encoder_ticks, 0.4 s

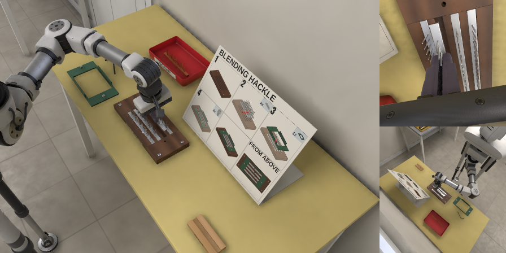R joints -43 94 82 119 89 96 15, 669 -110 81, 11 5 -99, -99 1 -11, 3. Torso joints 556. Base. Camera 298 -818 1008, 37 51 -78, 81 -58 0
1561,3120,2983,3399,3065,3142,2215,3,556,0,0,2048

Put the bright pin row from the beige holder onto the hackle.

1559,3093,3012,3408,3102,3132,2211,0,558,0,0,2048
